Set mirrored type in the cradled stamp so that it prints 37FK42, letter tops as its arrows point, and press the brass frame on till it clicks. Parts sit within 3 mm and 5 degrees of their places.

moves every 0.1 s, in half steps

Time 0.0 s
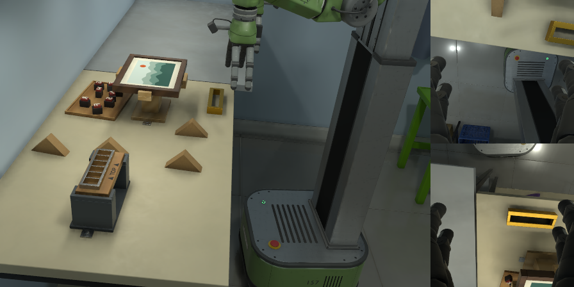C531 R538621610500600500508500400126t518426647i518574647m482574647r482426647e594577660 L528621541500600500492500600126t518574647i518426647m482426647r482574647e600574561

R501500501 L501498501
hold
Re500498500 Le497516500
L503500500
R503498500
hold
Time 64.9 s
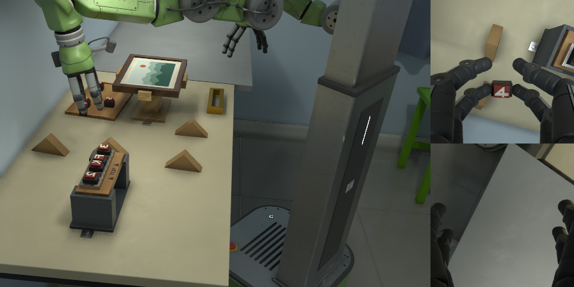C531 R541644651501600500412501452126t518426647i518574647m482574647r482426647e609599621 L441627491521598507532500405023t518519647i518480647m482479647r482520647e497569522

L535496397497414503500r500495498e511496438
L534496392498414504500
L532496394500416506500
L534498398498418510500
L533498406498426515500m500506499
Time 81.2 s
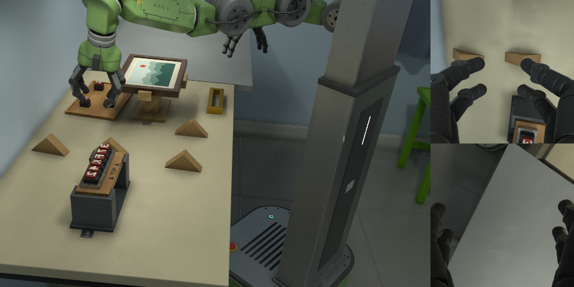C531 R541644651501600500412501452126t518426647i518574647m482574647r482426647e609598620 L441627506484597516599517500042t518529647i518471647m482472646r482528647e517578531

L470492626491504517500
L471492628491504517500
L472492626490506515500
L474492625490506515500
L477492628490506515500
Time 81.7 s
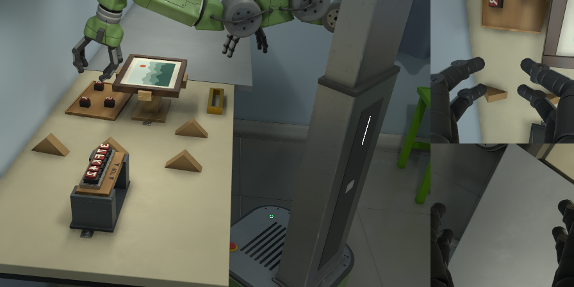C531 R541644652501600500412501452126t518426647i518574647m482574647r482426647e609597620 L432625540470595506595530493042t518529647i518471647m482472646r482528647e525582544

L482494628491506514500
L492494627491506511500
L501496627491506508500
L509496628491508505500
L519496627491508505500
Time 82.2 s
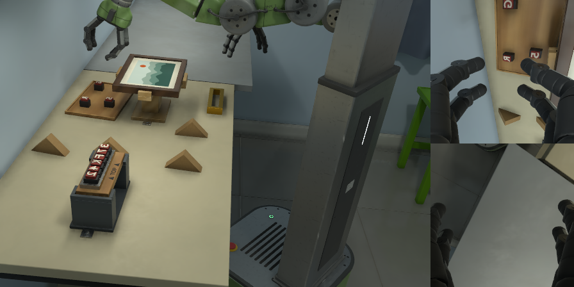C531 R541644652501600500412501452126t518426647i518574647m482574647r482426647e609598620 L431624574463593499592536484042t518529647i518471647m482472646r482528647e526583552

L529496626491506502500
L541498620493504498500
L559500608493504495500
L580504595495506494500
L602506569496506493500
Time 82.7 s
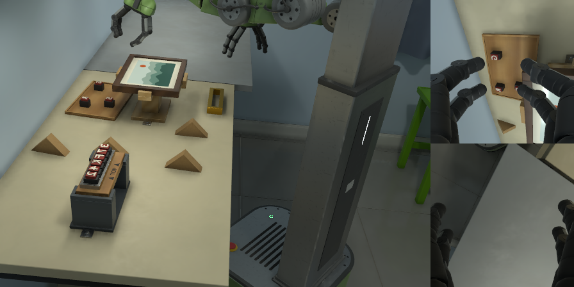C531 R541644652501600500412501452126t518426647i518574647m482574647r482426647e609597620 L447624604465593493592533477042t518529647i518471647m482472646r482528647e526581560

L617510544499504490500
L624512522500502489500
L628514509502502487500
L629514506501502486500
L627516505501502486500t500502500i500498500m500497501r500503500
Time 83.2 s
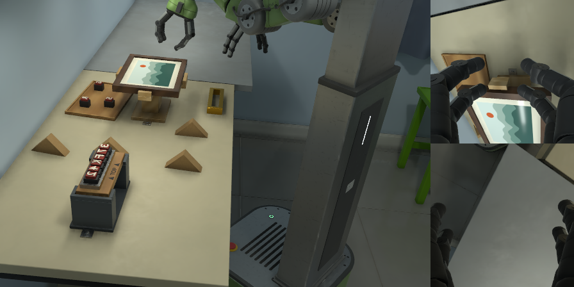C531 R541644652501600500412501452126t518426647i518574647m482574647r482426647e609597620 L481628610473596494594525475042t518529647i518471647m482472646r482528647e539584553

L625524496501500486500t500508500i500492500m500491501r500509500
L619536485501498483500t500510500i500490500m500489500r500511500
L607552469502494482500r500508500
L594564454502488482500
L576568446502486482500
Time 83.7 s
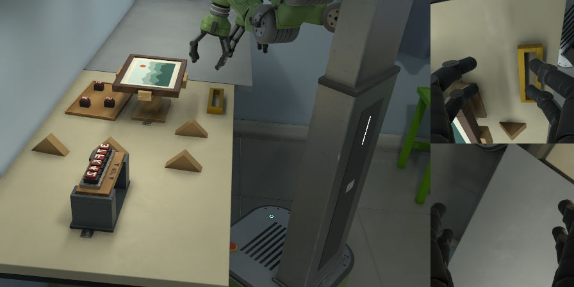C531 R541644652501600500412501452126t518426647i518574647m482574647r482426647e609597620 L510641603486599494597513481061t518539647i518462647m482461646r482538647e547585538

L557566444505486482500
L536562442508484482500
L518554445508482485500
L507538458506486489500
L504524472505490493500
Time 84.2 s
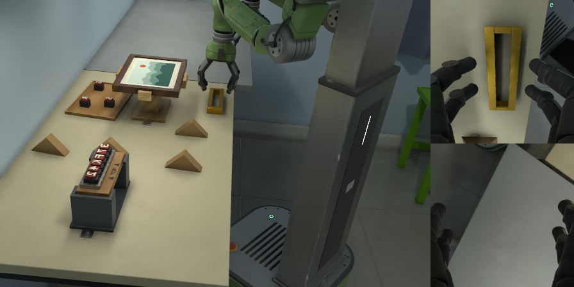C531 R541644651501600500412501452126t518426647i518574647m482574647r482426647e609597620 L517654590499600500600501494062t518539647i518462647m482461646r482538647e556591525

L502512487
hold
hold
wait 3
L499500499
hold
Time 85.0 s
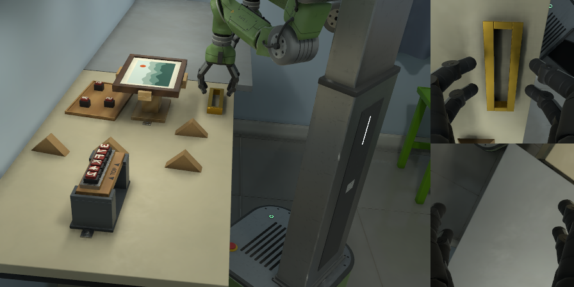C531 R541644652501600500412501452126t518426647i518574647m482574647r482426647e609598620 L517655589500600500600500496062t518539647i518462647m482461646r482538647e558592524

hold
hold
Re500498500 L500508500e500512500
Re500496500 L500516500e500520500
L500522500
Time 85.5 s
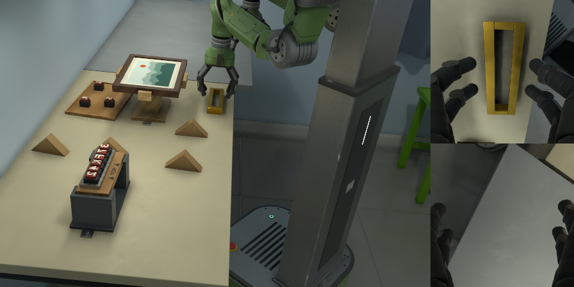C531 R541644652501600500412501452126t518426647i518574647m482574647r482426647e609597620 L516658589500600500600500496062t518539647i518462647m482461646r482538647e558594524

L501526499
L501526499
L501520499t500497500i500503500m500503500r500497500
Lt500491500i500508500m500508500r500492500
L500502500t500495499i500507499m500507499r500493499
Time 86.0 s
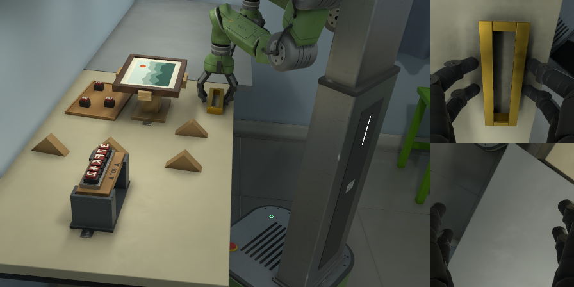C531 R541644652501600500412501452126t518426647i518574647m482574647r482426647e610597620 L516663589500600500600500496052t518534647i518466647m482465646r482534647e558596524

Lt500479494i500531491m500530492r500469491
Lt500497500i500503500m500503500r500497500
Lt500496500i500506500m500506500r500493500
Lt500477493i500532488m500532489r500467488
Lt500461481i500553469m500553470r500447469
Lt500460479i500554466m500554467r500446466
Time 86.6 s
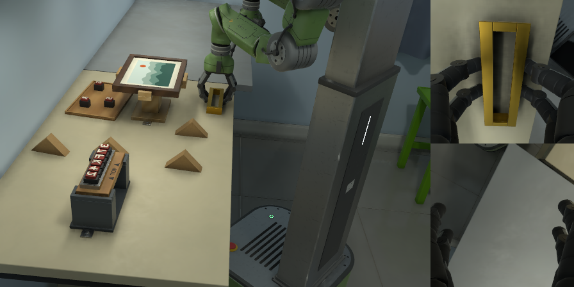C531 R541644652501600500412501452126t518426647i518574647m482574647r482426647e610597620 L516663589500600500600500496041t518529646i518472646m482471646r482528646e558596524

Lt500466484i500548474m500547474r500452474
Lt500471488i500543479m500542479r500458479
Lt500474490i500539482m500539483r500462483
L501498499t500476492i500537485m500536485r500464485
L501488499t500477492i500535486m500535486r500466486
L501472501t500478492i500534486m500534486r500467486
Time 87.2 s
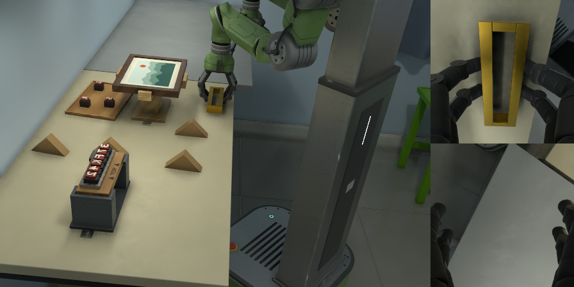C531 R541644652501600500412501452126t518426647i518574647m482574647r482426647e610597620 L517661589500600500600500496041t518528646i518471646m482471646r482528646e558596524

L498448507500500506500t500478493i500533487m500533487r500467487
L495424513499500514500r500468487
L491404519500500524500
L482394525502500528500
L461394525502498528500
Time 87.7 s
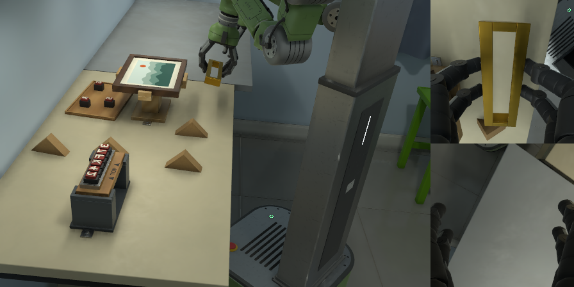C531 R541644651501600500412501452126t518426647i518574647m482574647r482426647e609597620 L513638594482598501598519496041t518529646i518472646m482471646r482528646e554592523

L437404520499498525500
L416422509499500523500
L402440498501502518500
L393458485501502516500
L386474474501502513500t500479493i500532488m500532488r500469488
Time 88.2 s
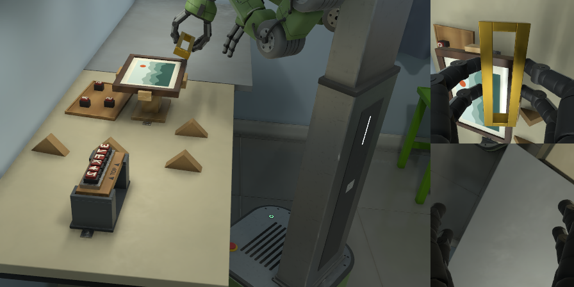C531 R541644652501600500412501452126t518426647i518574647m482574647r482426647e610597620 L487620594465594502594535496041t518529646i518472646m482471646r482528646e551593535

L387486463500502511500
L390492452498502510500
L501498499500500500500
hold
hold
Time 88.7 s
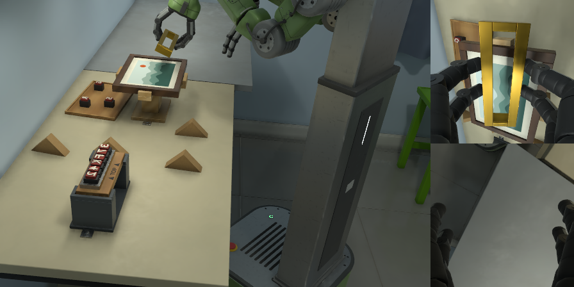C531 R541644652501600500412501452126t518426647i518574647m482574647r482426647e609597620 L477619591463593502593537495041t518529646i518472646m482471646r482528646e550594540

hold
hold
L499502501
L488502505
L477502510499500501500
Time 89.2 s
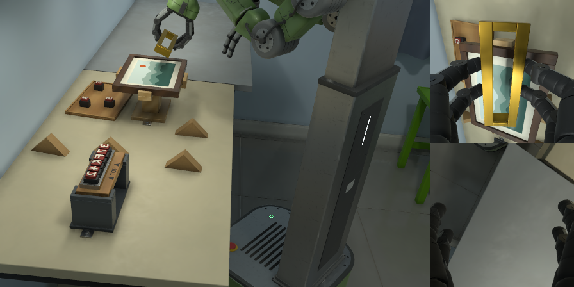C531 R541644652501600500412501452126t518426647i518574647m482574647r482426647e610597620 L476619591463593502593537495041t518529646i518472646m482471646r482528646e549594541

L455504520497500503500
L431506528496498501500
L410510532496498501500
Re500498500 L397510530494500503500e425508561
L390510514
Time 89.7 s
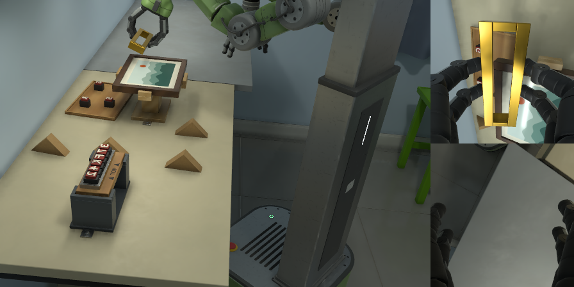C531 R541644652501600500412501452126t518426647i518574647m482574647r482426647e610597620 L454622599462593497592538494041t518529646i518472646m482471646r482528646e534595555

L387510496
L391508470
L400508445501500501500
L421508418
L445506396501500499500
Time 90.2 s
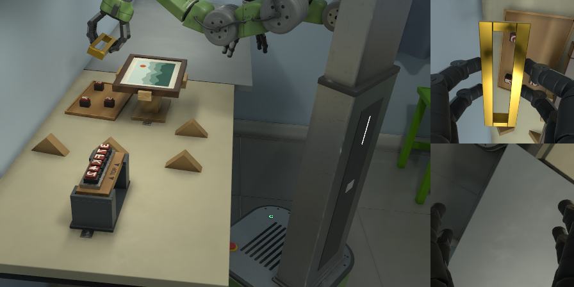C531 R541644652501600500412501452126t518426647i518574647m482574647r482426647e610597620 L427625585463593497593537494041t518529646i518472646m482471646r482528646e517594559

L469504381500500497500
L488504378500498497500
L502504378502498496500
L508502379500500494500
L515502380499500493500
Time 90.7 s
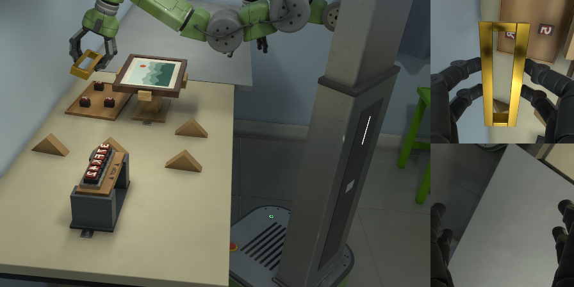C531 R541644651501600500412501452126t518426647i518574647m482574647r482426647e610597620 L426627552468595499595532495041t518529646i518472646m482471646r482528646e517595549

L519500382498500491500
L524500382499500490500
L530502382500498489500
L533500382499498487500
L534500384499500487500i500533487m500533487r500468488
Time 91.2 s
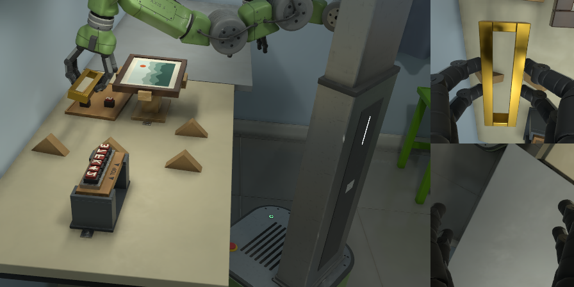C531 R541644651501600500412501452126t518426647i518574647m482574647r482426647e610597620 L433628520478598499597522495041t518529646i518472646m482471646r482528646e517593541

L536500385499500487500
L534500384499498487500
L534500384498498489500
L536500382498500489500
L537500384499500487500
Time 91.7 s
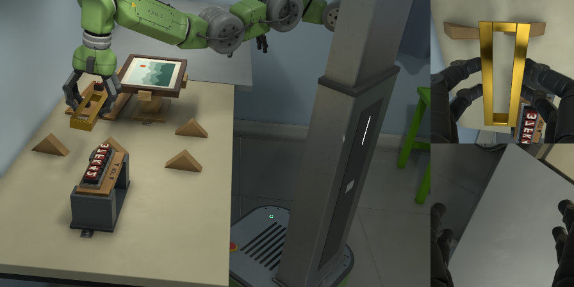C531 R541644651501600500412501452126t518426647i518574647m482574647r482426647e610597620 L442629489489599500599511496041t518529646i518472646m482471646r482528646e513589529

L536500385499500487500
L536502385499500490500
L535502388499500490500
L534504401498500491500
L529506419499500493500
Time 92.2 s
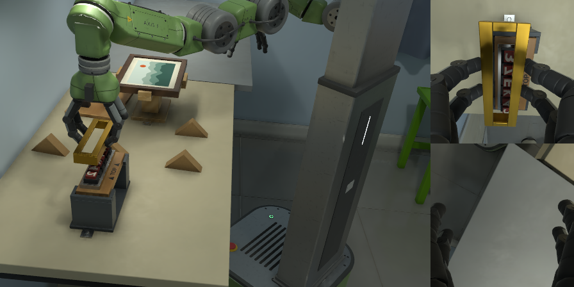C531 R541644651501600500412501452126t518426647i518574647m482574647r482426647e610597620 L452630459499600501600501495041t518529646i518472646m482471646r482528646e507583513

L519512450
L508514476
L503510494
hold
Le493518498
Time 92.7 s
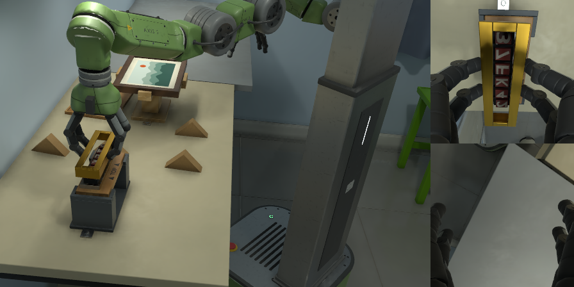C531 R541644651501600500412501452126t518426647i518574647m482574647r482426647e610597620 L453633454500600500600500496041t518529646i518472646m482471646r482528646e506583508

hold
hold
Re501490499 L501506501e499494501
L501514501499498499500e501498501
L503518500
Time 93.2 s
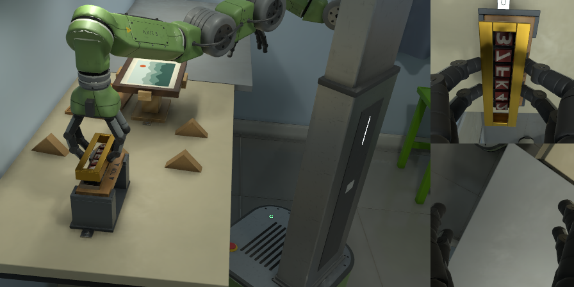C531 R541644651501600500412501452126t518426647i518574647m482574647r482426647e610595620 L453635454501600500600499496041t518529646i518472646m482471646r482528646e506584509

L504516502
L503506500
L501502501
hold
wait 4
L503496503
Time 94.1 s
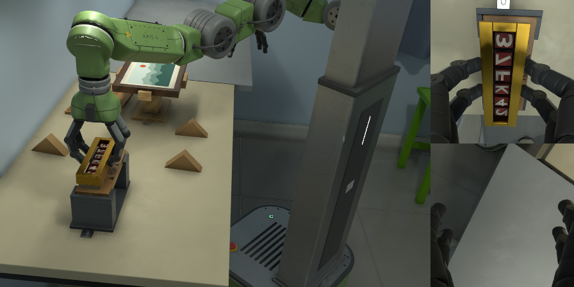C531 R541644651501600500412501452126t518426647i518574647m482574647r482426647e610596620 L453637454501600500600499497041t518529646i518472646m482471646r482528646e506585509

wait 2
L503498500
hold
L503502500
L501508499501498501500
L501512499
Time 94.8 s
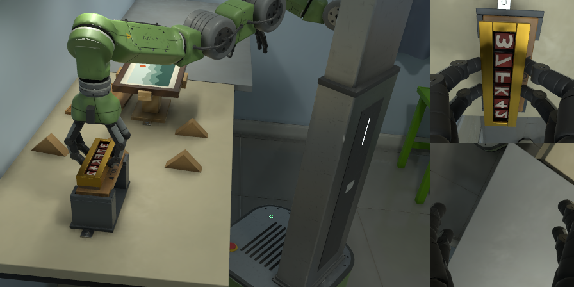C531 R541644651501600500412501452126t518426647i518574647m482574647r482426647e610596620 L453638454500600500600500497041t518529646i518472646m482471646r482528646e506585509

L503516500
L503518500
L503518500
L503524500
L503532500
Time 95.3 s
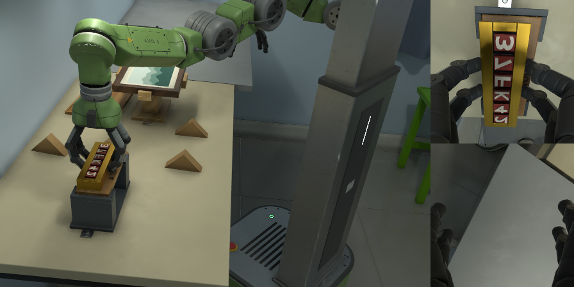C531 R542644652501600500412500452126t518426647i518574647m482574647r482426647e610596620 L453640454499600499600501497041t518529646i518472646m482471646r482529646e506586509

L503534500t500477492r500467487
Lt500476492i500534486m500534487r500465486
Lt500475491i500536485m500536485r500464485
Lt500474491r500463485
Li500537485
L504536502i500537484r500463484
L504540502
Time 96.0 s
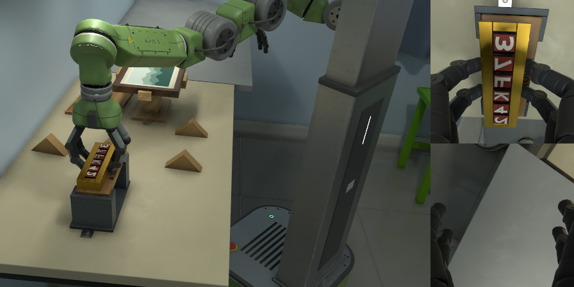C531 R542644652500600500412500452126t518426647i518574647m482574647r482426647e610596620 L453641454499600499600501497041t519529646i518472645m482472645r482528645e506587509

L504546502
L503550500
L503552500t500473490i500538484m500538484r500462484
Li500539483r500461483
Lt500471489i500540482m500540482r500459482
Lt500470488i500541481m500541481
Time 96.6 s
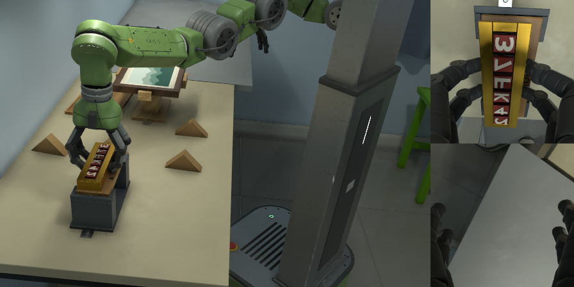C531 R542644652500600500412500452126t518426647i518574647m482574647r482426647e610596620 L453641454499600499600501497041t519529645i518472645m482472645r482529645e506587508

Lt500469488i500542481m500542481r500457481
L503544500i500542480m500542480r500457480
L503530500t500468487i500543479m500543479r500456479
L503518500
L503504500
L504498502t500483495i500524493m500524493r500476493
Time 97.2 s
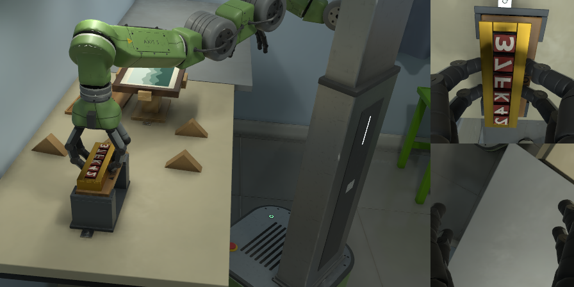C531 R541644652501600500412501452126t518426647i518574647m482574647r482426647e610596620 L453641454500600500600500497041t519529645i518472645m482472645r482529645e507586509

Lt500500499i500501500m500501500r500499500
Lt500501500i500499500m500499500r500501500
L504500502t500501500i500499500m500499500
Lt500501500i500499500m500499500r500501500
Lt500502500i500499500m500499500r500502500
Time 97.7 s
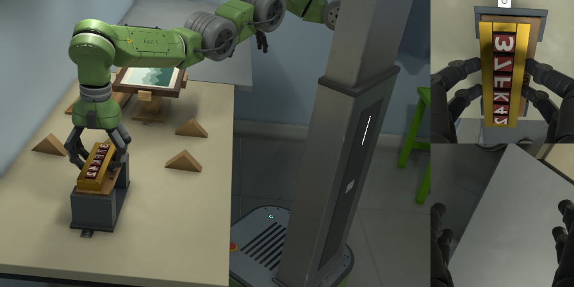C531 R541644651501600500412501452126t518426647i518574647m482574647r482426647e610596620 L453641454500600500600500497046t519532646i518469646m482469646r482531645e507586509

Lt500507500i500492500m500493500r500508500
Lt500506501i500490501m500491501r500507501
Li500493501m500493501
Lt500502501
hold
Lr500501500
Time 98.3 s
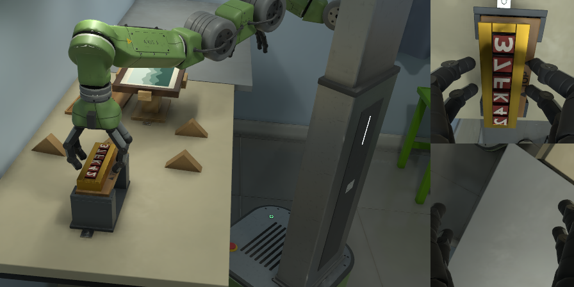C531 R541644651501600500412501452126t518426647i518574647m482574647r482426647e610596620 L453641454500600500600500497062t519539647i518461647m482461646r482538646e507586509

L503492500
L503482500
L511468500
L525452501
L552448503t500506500i500495500m500495500r500506500
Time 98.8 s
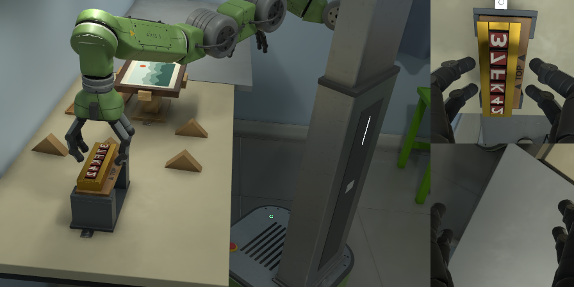C531 R541644651501600500412501452126t518426647i518574647m482574647r482426647e610596620 L455634454500600500600500497062t519539647i518461647m482461647r482539646e508584509

L582456506t500509500i500492500m500492500r500509500
L604466507m500492500
L612470506m500495500
L603474505i500498500
L588478506e543486526
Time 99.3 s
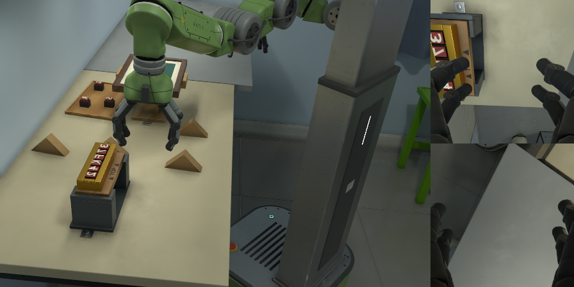C531 R541644651501600500412501452126t518426647i518574647m482574647r482426647e610596620 L481625456499600500600501497079t519548647i518453647m482453647r482547646e523584517

Re501496499 L566484504e532482520
L544490503500500497500
L524496502
L511496500
hold
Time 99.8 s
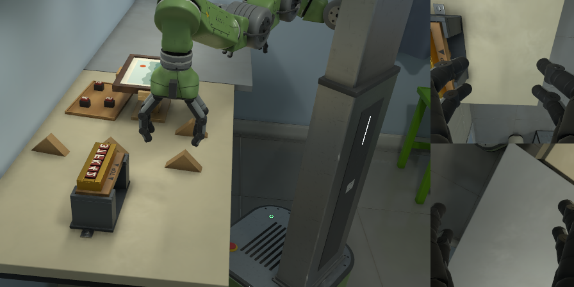C531 R541644651501600500412501452126t518426647i518574647m482574647r482426647e610595620 L491622456500600500600500497079t519548647i518453647m482453647r482547646e528582520

L501500501
hold
hold
hold
hold
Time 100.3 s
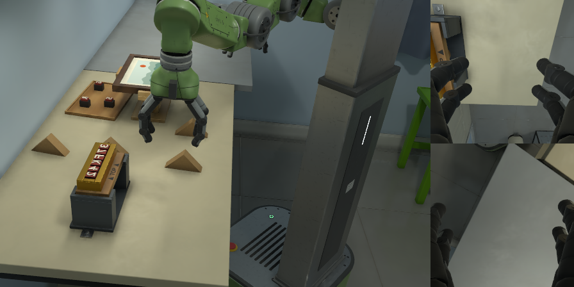C531 R541644651501600500412501452126t518426647i518574647m482574647r482426647e610595620 L491622456500600500600500497079t519548647i518453647m482453647r482547646e528582520

hold
hold
hold
hold
hold
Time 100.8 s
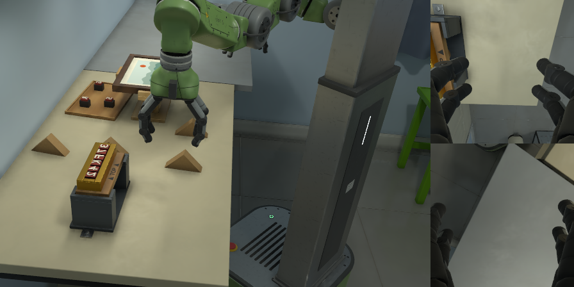C531 R541644651501600500412501452126t518426647i518574647m482574647r482426647e610595620 L491622456501600500600500497079t519548647i518453647m482453647r482547646e528582520

done
